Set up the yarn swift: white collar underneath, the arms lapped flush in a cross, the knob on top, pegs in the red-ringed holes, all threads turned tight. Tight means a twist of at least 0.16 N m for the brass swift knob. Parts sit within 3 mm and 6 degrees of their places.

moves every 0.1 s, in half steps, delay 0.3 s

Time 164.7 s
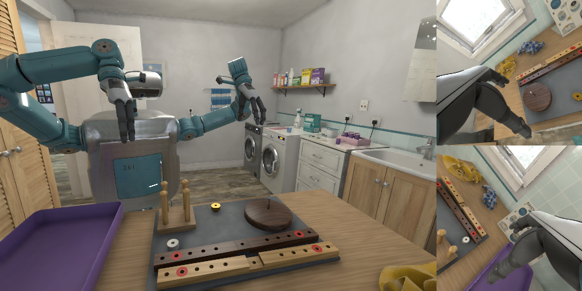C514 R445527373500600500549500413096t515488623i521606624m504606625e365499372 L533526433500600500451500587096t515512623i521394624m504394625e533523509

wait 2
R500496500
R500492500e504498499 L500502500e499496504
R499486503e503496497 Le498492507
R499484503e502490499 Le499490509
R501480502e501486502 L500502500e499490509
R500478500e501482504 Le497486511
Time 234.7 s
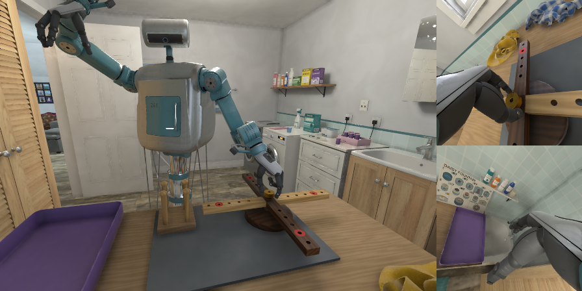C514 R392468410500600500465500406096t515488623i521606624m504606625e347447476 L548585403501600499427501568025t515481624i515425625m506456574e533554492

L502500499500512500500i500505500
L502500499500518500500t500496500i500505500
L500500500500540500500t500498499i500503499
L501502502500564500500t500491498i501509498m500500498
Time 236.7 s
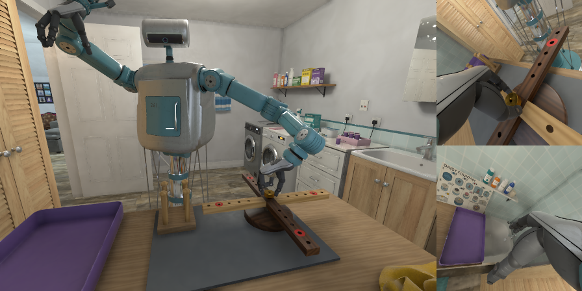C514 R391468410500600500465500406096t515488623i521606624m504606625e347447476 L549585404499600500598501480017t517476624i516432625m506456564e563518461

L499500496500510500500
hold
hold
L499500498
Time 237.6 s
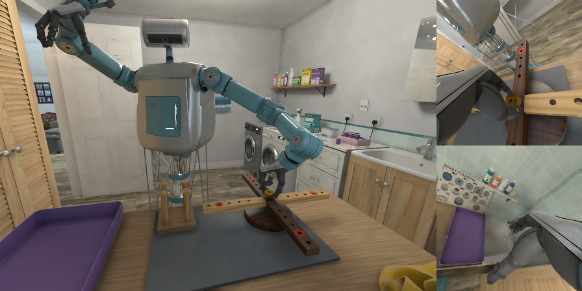C514 R391468410500600500465500406096t515488623i521606624m504606625e347447476 L549585404499600501573501431017t517475624i516431625m506455563e557519449

L497502497500490500500t500501500i500499500
L497502497500472500500t500501500i500499500
L497502497500450500500t500502500i500499500
L499502498500424500500t500502500i500498500
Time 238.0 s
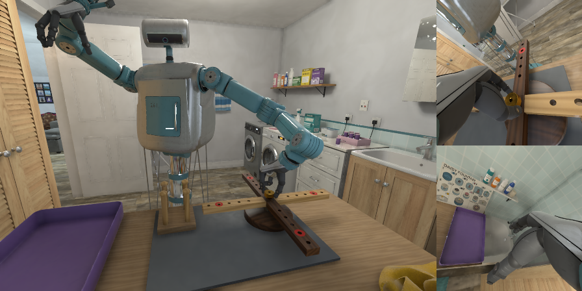C514 R391468410500600500465500406096t515488623i521606624m504606625e347448476 L549585403499600501574501433018t516476624i516430625m506455563e557519450

L500500500500406500500t500503500i500497500
L499500503500398500500i500498500
L498500501500398500500t500501500
L500500500500394500500i500499500m500501504
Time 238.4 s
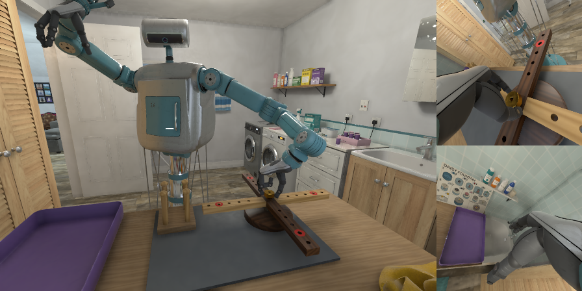C514 R391469410500600500465500406096t515488623i521606624m504606625e347448476 L549586403499600501595501469022t517478624i516428625m506455563e561519455

L502500499498390501500t499500500m500501505
L503500501498390501500t499500500m500501505
L501500502500394500500t499501500m500500505e491516587
L499500503500400500500m500500505e468550577
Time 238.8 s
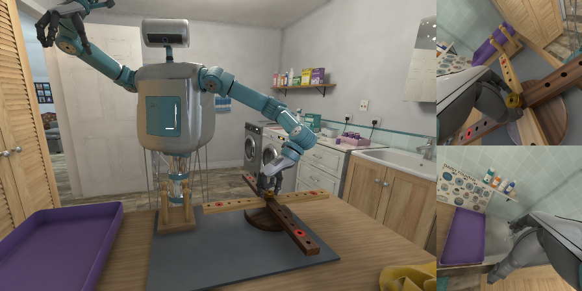C514 R391468410500600500465500406096t515488623i521606624m504606625e347448476 L548586403500600501594500534024t516480624i516427625m506455564e567518475

L498500501498402501500m500500505e447574565
L499500498498398501500
L501498497498392501500
L501500497500388500500m500500501
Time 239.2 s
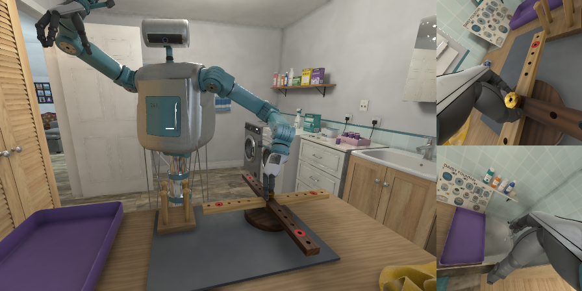C514 R391468410500600500465500406096t515488623i521606624m504606625e347448476 L549586403500600500545500589025t516481624i516426625m506456571e565523493

L501502497500386500500
L499500498499392498500
L498500501501430497500
L500500500502472499500
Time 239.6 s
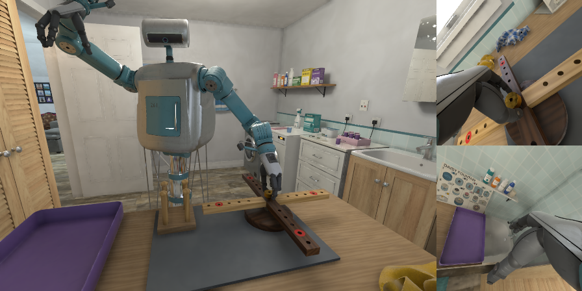C514 R391468410500600500465500406096t515488623i521606624m504606625e347447476 L548585403499600499461501592025t516481624i516426625m506456574e549542499

hold
hold
hold
L498502501502506499500t500496500i500505500
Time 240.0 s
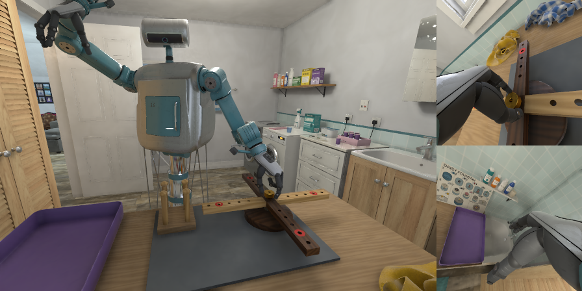C514 R391468410500600500465500406096t515488623i521606624m504606625e347447476 L548585403500600499427501568025t516481624i516426625m506457574e534553492

L500502500500510500500
L501500502500512500500
L501500502500516500500t499497500i499505500
L500500500500538500500t500499500i500503499
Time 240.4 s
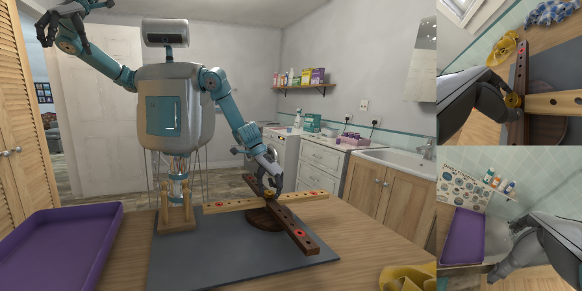C514 R391469410500600500465500406096t515488623i521606624m504606625e347447476 L548586403501600499429501570023t516479624i516428625m506457574e535553492

L500500500500566500500t500494499i501508498m500500498
L501502502500590500500t500490498i502511497m500500497
L501502504500600500500t500488497i501512497
L501500502498580501500t500488497i502513497m500500497
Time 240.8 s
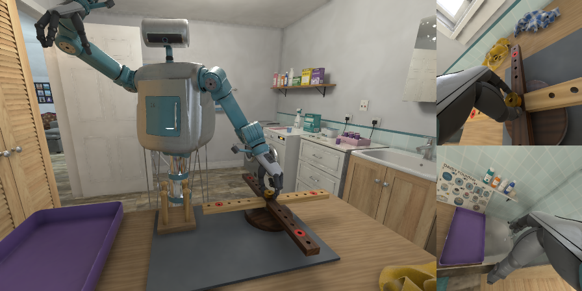C514 R391469410500600500465500406096t515488623i521606624m504606625e347447476 L548586403500600499440501580020t516478624i515430626m506457574e539550495

L501498502498550501500t500487497i502515496m500500497
L501500502501536502500t500485496i503517495m500500497
L501500502503534501500t499491498i501512497m500500497
L501500502500534500500t500489498i502514497m500500497
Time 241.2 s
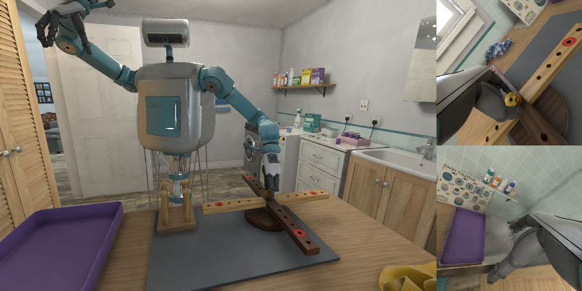C514 R392468410500600500465500406096t515488623i521606624m504606625e347447476 L549586403500600499498501600017t516476624i515431625m507456571e556535500

L501500502500532500500t500491498i501512497m500500497
L501500502500538500500t500489498i502514497m500500497
L501502502502560499500t500487497i502516496m500500497e522472464
L501502502502582499500t500485496i502518495m500499498
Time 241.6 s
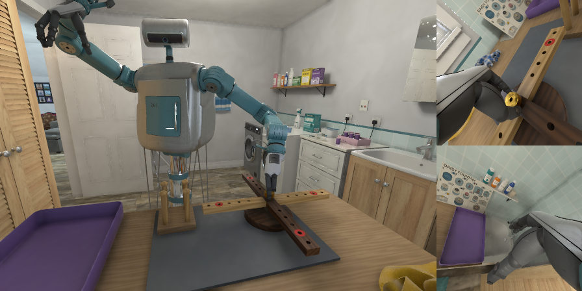C514 R391469410500600500465500406096t515488623i521606624m504606625e347447476 L549586403500600499524501597017t516476624i515431625m507456567e562527497

L500502500500598500500
L500502500500608500500m500499499
L500502500500614500500
L500502500500614500500
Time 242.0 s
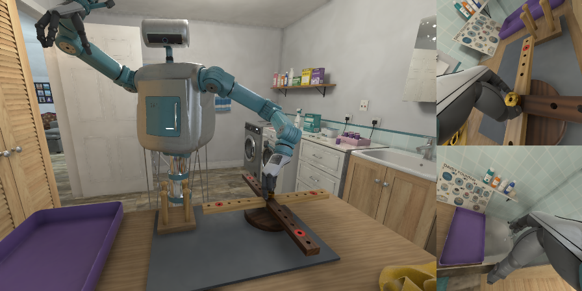C514 R391469410500600500465500406096t515488623i521606624m504606625e347448476 L549586403500600500561501580017t516475624i515431625m507456564e566521490

L500500500500612500500
L500500500502610499500
L502500499501612497500
L500500500499612498500
